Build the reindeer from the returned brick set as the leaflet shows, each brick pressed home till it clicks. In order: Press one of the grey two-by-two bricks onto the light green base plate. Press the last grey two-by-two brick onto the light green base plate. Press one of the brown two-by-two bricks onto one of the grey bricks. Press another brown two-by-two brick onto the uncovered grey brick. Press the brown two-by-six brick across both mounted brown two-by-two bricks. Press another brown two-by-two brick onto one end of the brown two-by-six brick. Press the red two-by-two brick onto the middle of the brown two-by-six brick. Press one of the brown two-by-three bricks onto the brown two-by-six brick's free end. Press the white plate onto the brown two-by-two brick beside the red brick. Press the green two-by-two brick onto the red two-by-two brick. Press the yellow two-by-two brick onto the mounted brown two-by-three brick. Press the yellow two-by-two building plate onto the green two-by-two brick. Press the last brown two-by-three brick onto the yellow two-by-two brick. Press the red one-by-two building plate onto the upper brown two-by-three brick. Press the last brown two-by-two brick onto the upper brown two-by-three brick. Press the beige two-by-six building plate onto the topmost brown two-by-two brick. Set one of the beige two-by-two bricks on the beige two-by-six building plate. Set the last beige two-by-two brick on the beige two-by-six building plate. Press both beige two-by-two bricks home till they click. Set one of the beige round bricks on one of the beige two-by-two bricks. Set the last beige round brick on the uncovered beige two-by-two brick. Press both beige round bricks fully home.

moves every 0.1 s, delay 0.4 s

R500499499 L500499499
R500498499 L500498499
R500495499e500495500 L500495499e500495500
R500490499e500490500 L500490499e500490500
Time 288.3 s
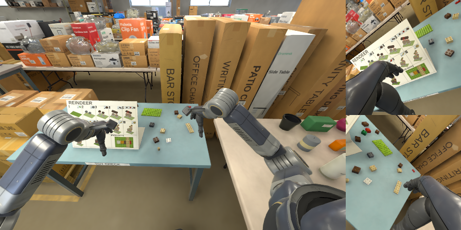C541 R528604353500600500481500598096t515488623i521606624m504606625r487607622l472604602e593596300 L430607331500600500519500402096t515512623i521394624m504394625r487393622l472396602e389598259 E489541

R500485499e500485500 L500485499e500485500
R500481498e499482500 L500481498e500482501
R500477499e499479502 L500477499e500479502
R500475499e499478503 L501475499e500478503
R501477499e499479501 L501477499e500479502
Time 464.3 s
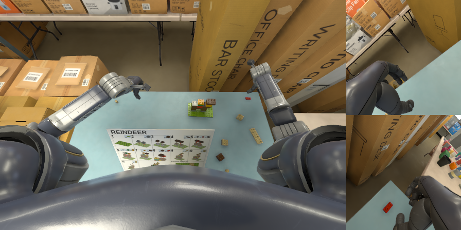C566 R626661360500600499598500518027t516518607i516576607m506543574r490540566l478539560e601602276 L453637344501600500493500400044t515483624i523424626m506424625r490459566l478461560e389595268 E500566

R500505499500504500500
hold
hold
hold
R500501499
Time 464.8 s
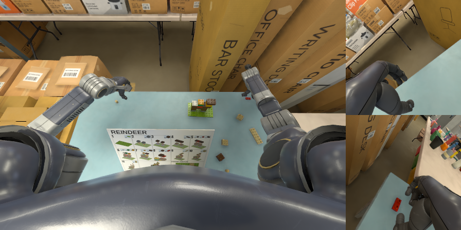C566 R626673361500600500600500494027t516518607i516576607m506543574r490540566l478539560e594602286 L438640345501600500493500400044t515483624i523424626m506424625r490459566l478461560e384591258 E500566

R503508499t501505500i501496501
R505515499501500499500
R504517499i500495500 L500500499
R501516498500500500500t500502500i500495500
R500509498i500495500
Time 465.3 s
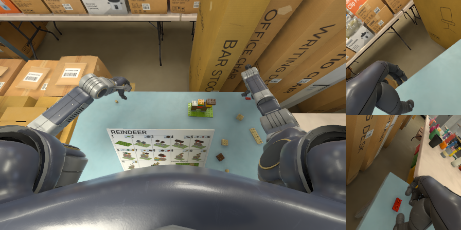C566 R626674361500600500600500493027t516518607i516576607m506543574r490540566l478539560e594602286 L437639345501600500493500400044t515483624i523424626m506424625r490459566l478461560e384591258 E500566

Rt500498500i501495500
Rt500496500i501495500
Rt500499500i500499500
Rt500504499i500499499m500500499r500500499l501500499
Rt500507499i500497499m500500497r500500497l501500497
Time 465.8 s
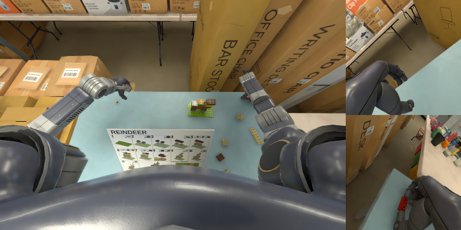C566 R628682361501600500600499493018t517523607i517569607m506543574r490540566l478539560e591602289 L437640345501600500493500400044t515483624i523424626m506424625r490459566l478461560e384591258 E500566

Rt501507498i501495498
Rm500500497r500500497l501500497
Rt500506499i501493498m500500497r500500497l501500497
Rm500500497
Rt500505498m500500497r500500497l500500498
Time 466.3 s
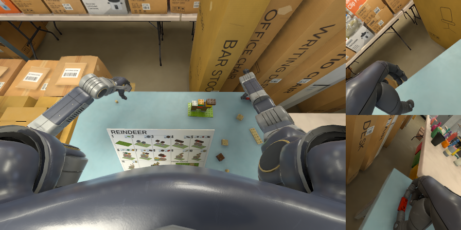C566 R628682361500600500600500493017t517523606i518566607m506543573r490540565l479539559e591602289 L438640345501600500493500400044t515483624i523424626m506424625r490459566l478461560e384591258 E500566

Rm500500497r500500497l500500498
R500499499
R500491499m500500497r499501497l500501498
R500481499
R500472499500496500500
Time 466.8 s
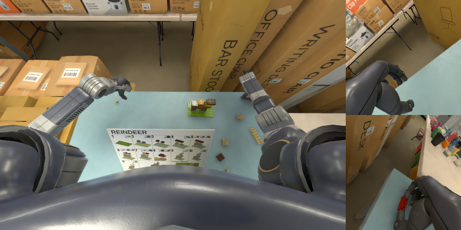C566 R628682361500600500600500493016t517525607i517567608m506544568r491540561l479539555e591602289 L438640345501600500493500400044t515483624i523424626m506424625r490459566l478461560e384591258 E500566

R498467498500490500500t499505498m500501498r500501499l500501499e517499482
R494467496500486500500e518500478
R490468495500484500500
R485471494500483500500r500502499l500501499
R480474494500483500500
